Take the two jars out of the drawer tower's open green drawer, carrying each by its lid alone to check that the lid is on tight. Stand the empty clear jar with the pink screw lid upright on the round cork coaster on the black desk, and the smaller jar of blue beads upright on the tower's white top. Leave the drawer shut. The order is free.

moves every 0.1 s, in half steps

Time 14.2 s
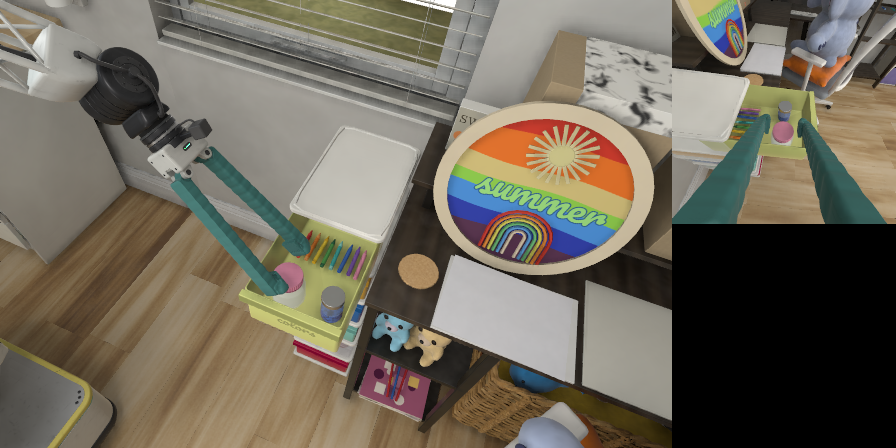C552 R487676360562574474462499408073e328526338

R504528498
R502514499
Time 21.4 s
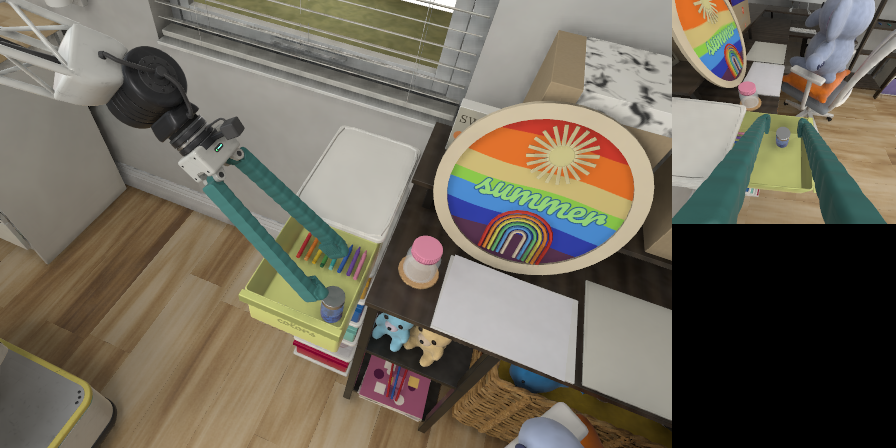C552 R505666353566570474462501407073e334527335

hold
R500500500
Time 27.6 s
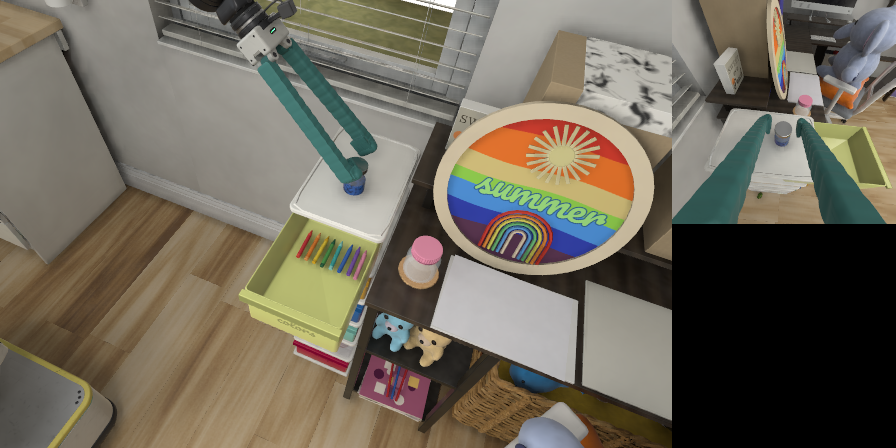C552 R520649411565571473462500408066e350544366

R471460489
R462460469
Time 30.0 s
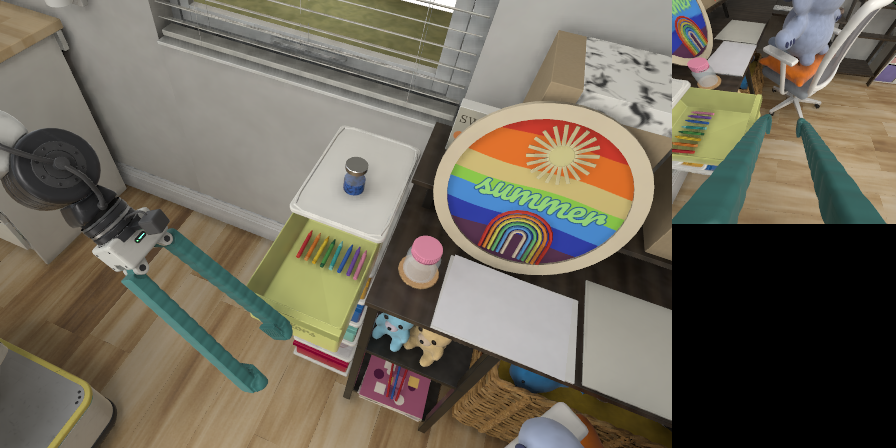C552 R482677316560576476462501407066e317519318

R501538506
R500526504501500502500
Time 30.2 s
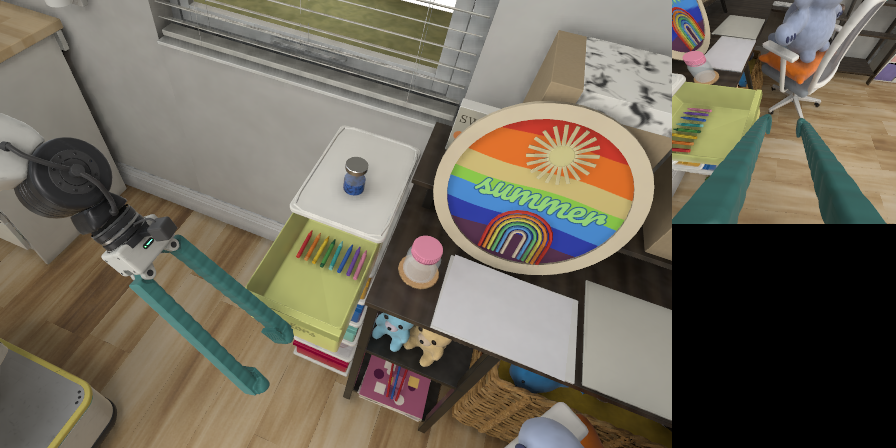C552 R482681317560576475462500407066e321521319

R499510503
hold
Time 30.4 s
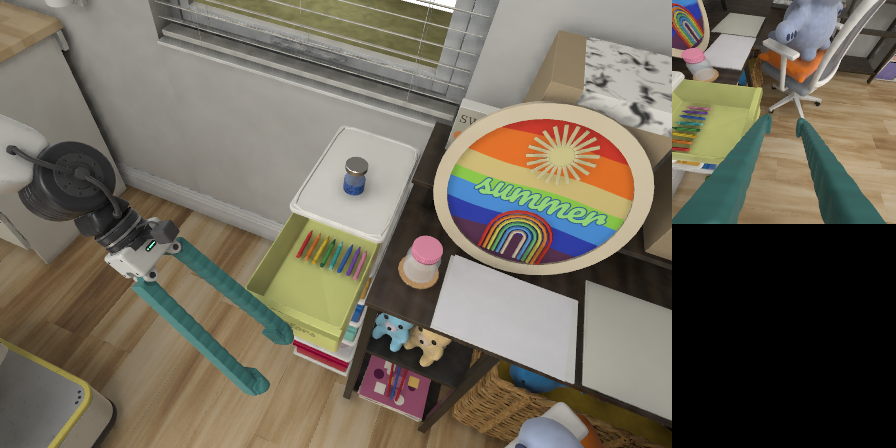C552 R482683317559577476462500407066e322521319

R500500500
hold
R501500502
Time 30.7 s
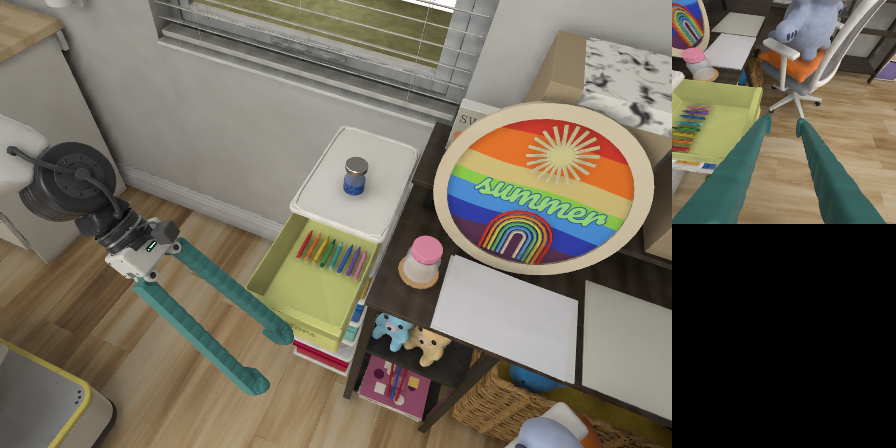C552 R482683317559577476462500407066e322521319

R505498511
R510500524
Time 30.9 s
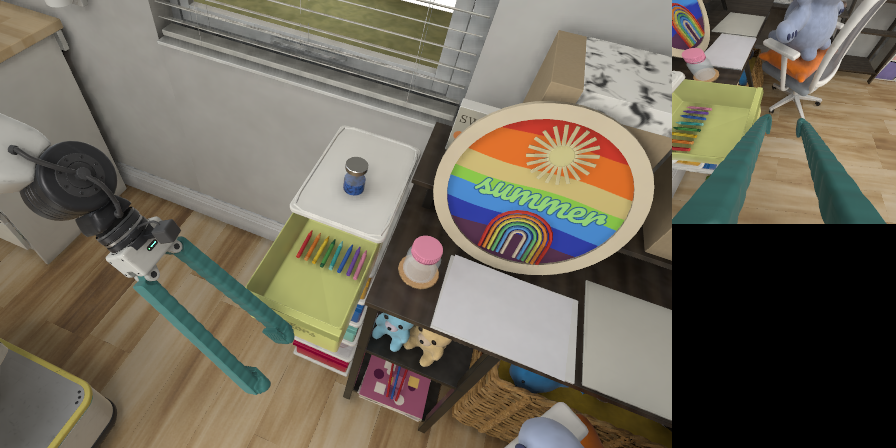C552 R482682318559577476462500407066e322521319

R515500539
R521500552
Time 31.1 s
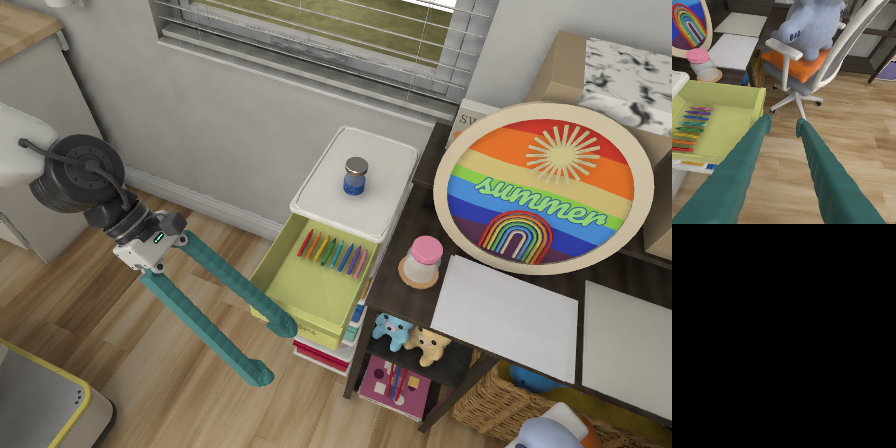C552 R484683322559577476462500408066e324522321

R527500567
R529500577
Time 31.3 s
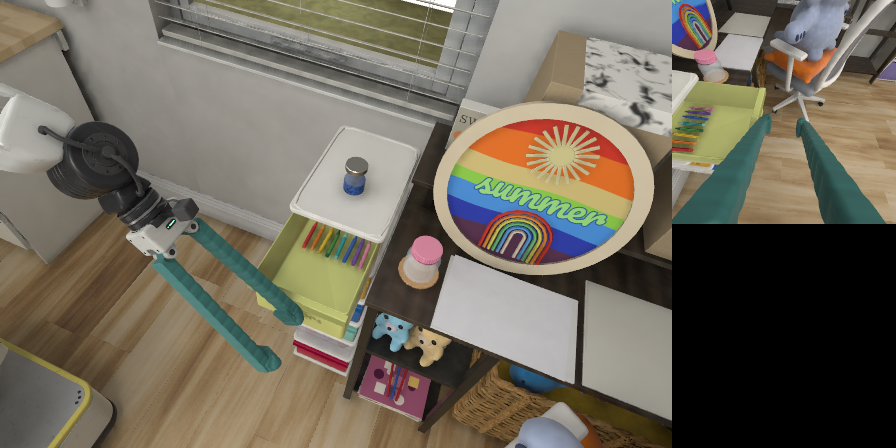C552 R487683329559577475462500408066e327523324

R534500581
R534500581
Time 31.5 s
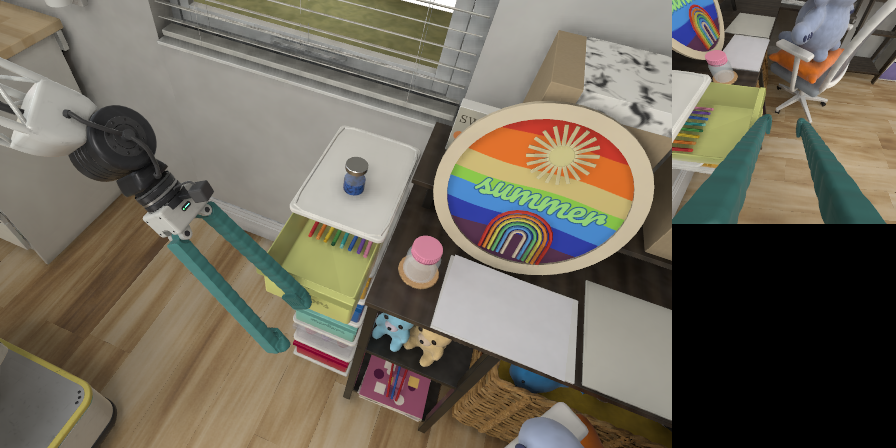C552 R490683337559577475462499408066e331525329

R534498581
R533498580
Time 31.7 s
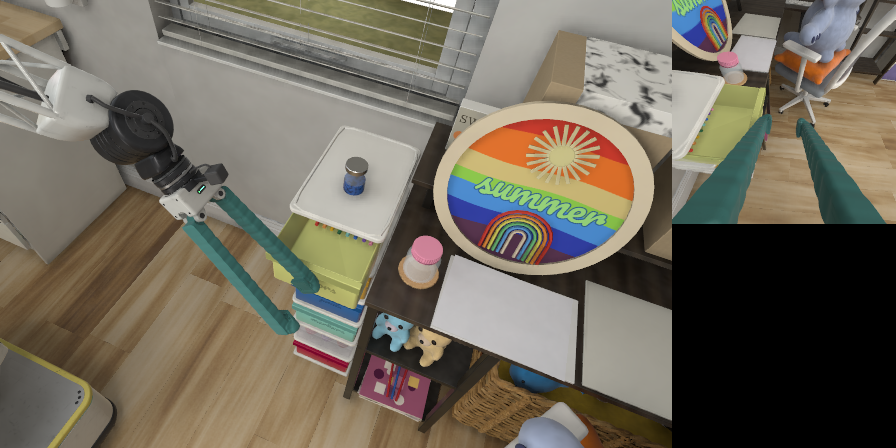C552 R494683346559577475462499408066e334527333

R530498574501498497500
R528500569
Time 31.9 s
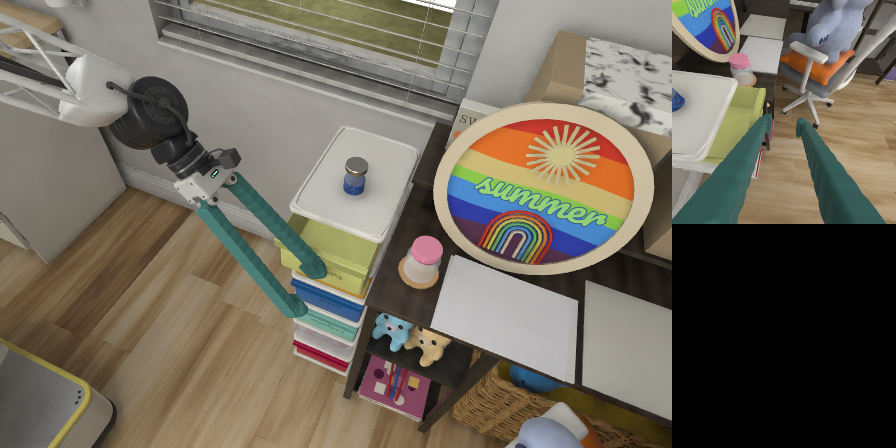C552 R497682354559577475462499408066e337529337

R523500558
R519500548
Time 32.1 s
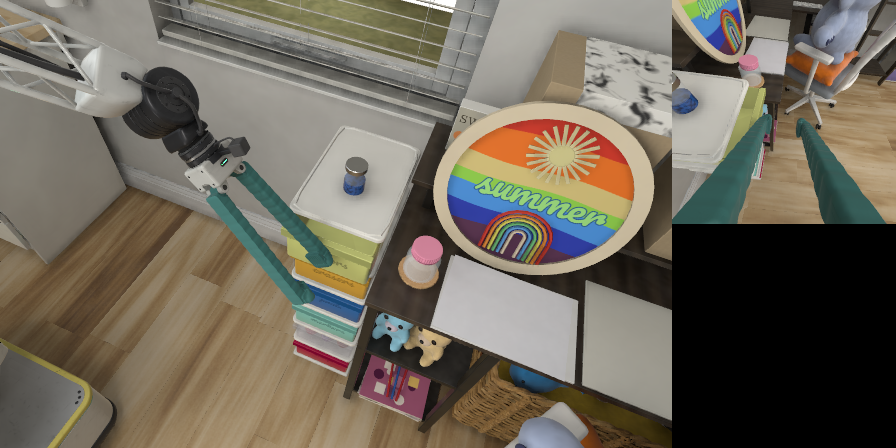C552 R500683361559577475462499408066e340531341

R516498537
R512498527
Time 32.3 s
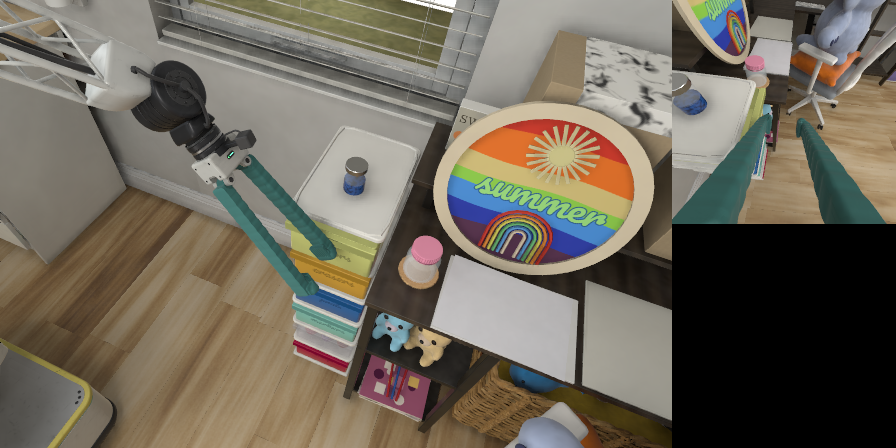C552 R501682365559577475462499408066e342532343

R508500518
R503500512
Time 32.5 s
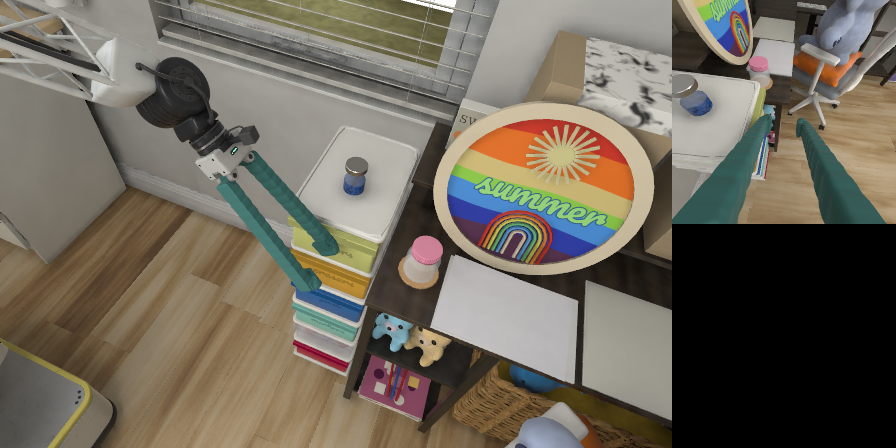C552 R502682367559577475462500408066e342533344

R503500507
R502498505
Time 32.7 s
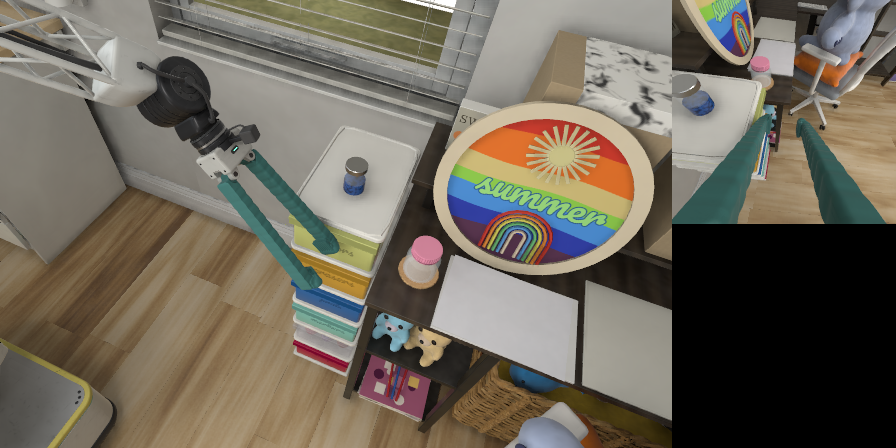C552 R503682368560576475462500407066e343533344

hold
hold
R499498498500500500540
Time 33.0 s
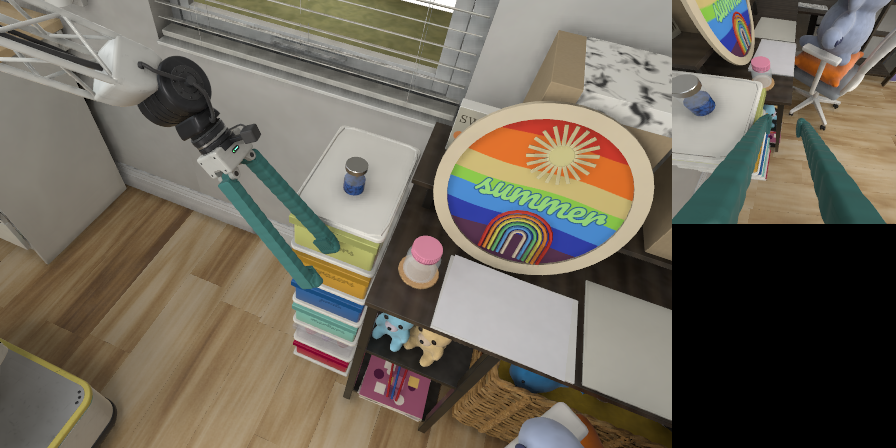C552 R503682368560576476462500407066e343533344

R494496487500500500540
R488492473500500500540
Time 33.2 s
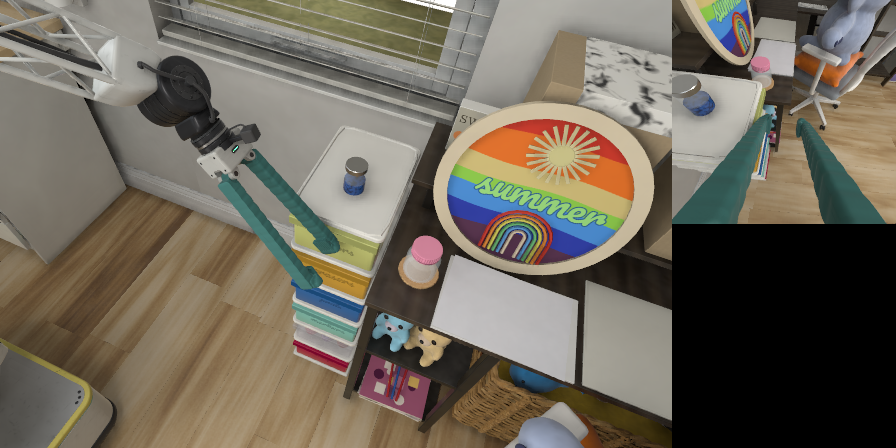C552 R503682367560576475462500407066e342533344

R474482457500500500540
R463472446500500500540
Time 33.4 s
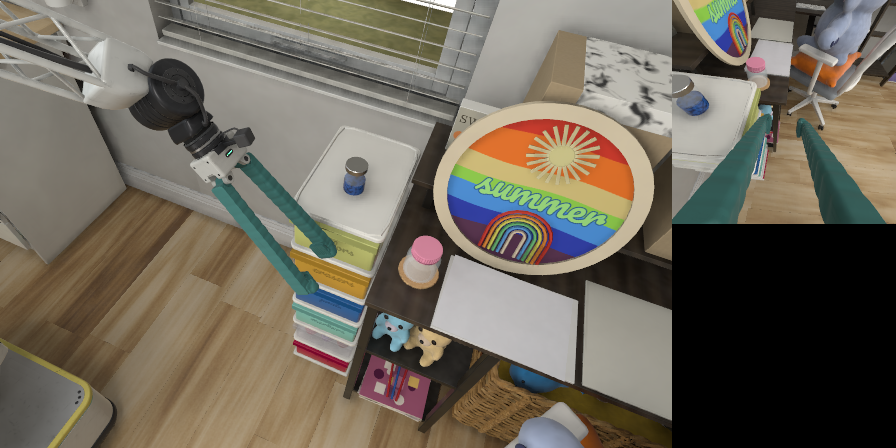C552 R500681363560576475462500407070e339531341

R449454444500500500540
R440444448501500502540
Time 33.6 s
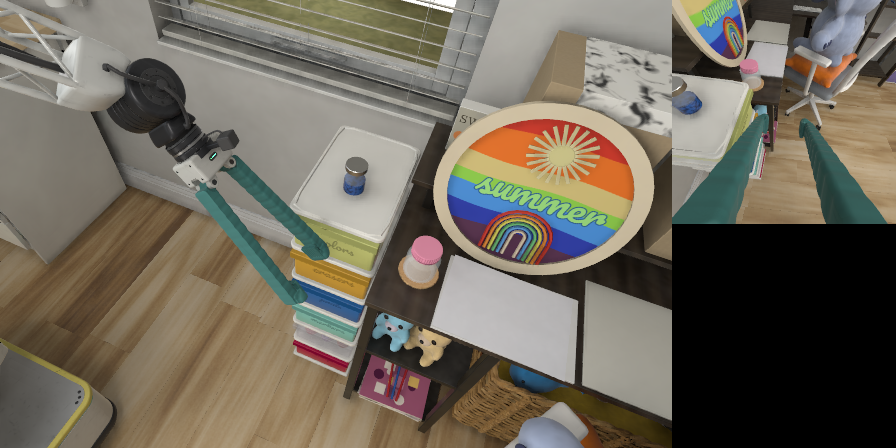C552 R495676357560576476463500407087e333527336

R438438459501500502540
R444444472499502503534
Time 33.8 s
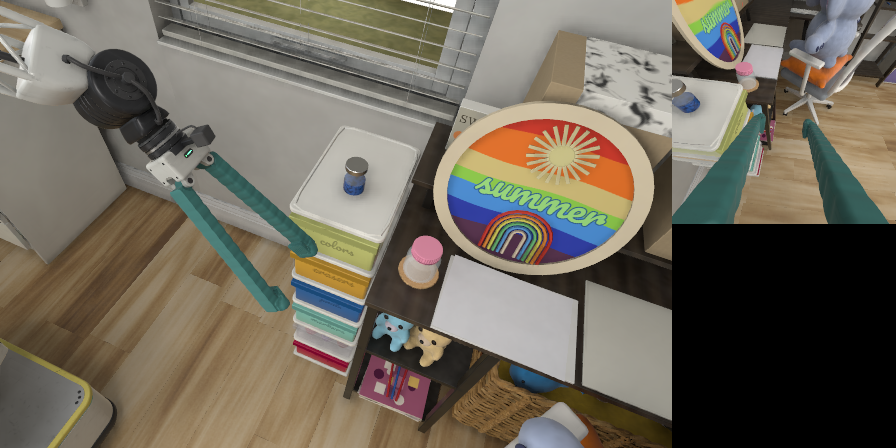C552 R488670352561576477463501407105e324523331

R453452482
R462462484
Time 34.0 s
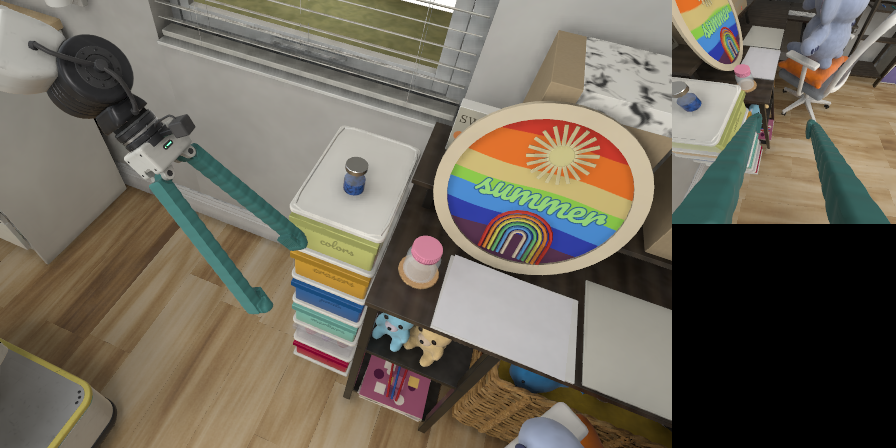C552 R483664350560576476463501407123e317521329

R473472488
R483482492
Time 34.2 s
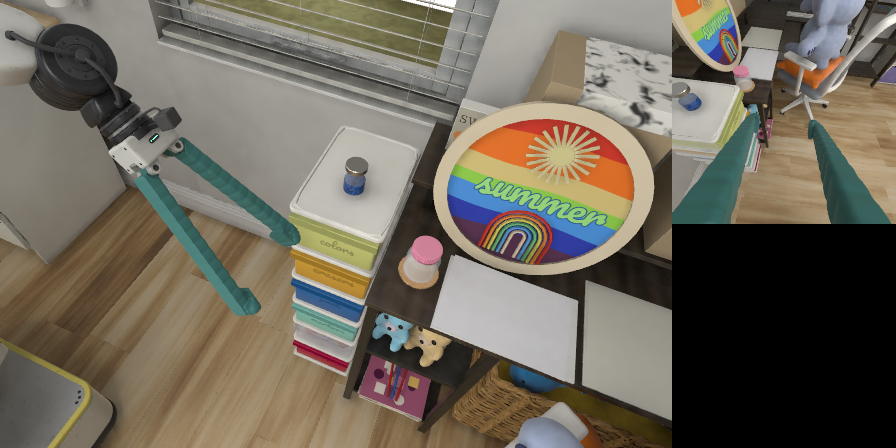C552 R480661349560576476463500407130e313519327

R491492495
hold
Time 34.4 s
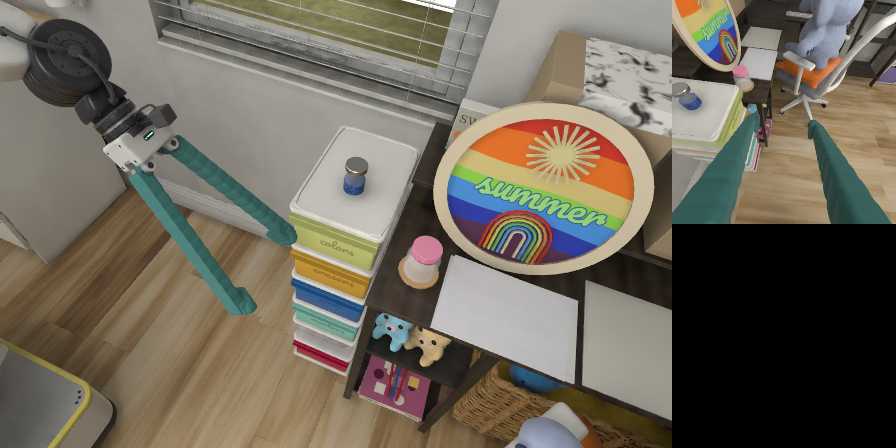C552 R479660348560577476462500407130e312519327

R500498500500500500500
hold
